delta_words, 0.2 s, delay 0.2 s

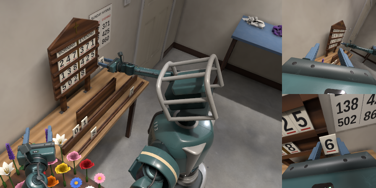R -123 977 1321, -86 17 47, 48 0 88, 49. L -267 734 545, -23 3 97, 97 0 23, 62. Base. Camera 1212, 9 68 73, 99 -13 0

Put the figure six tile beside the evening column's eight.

R left 15 up 1 away 8 tipaway 0 close 6 B500500500
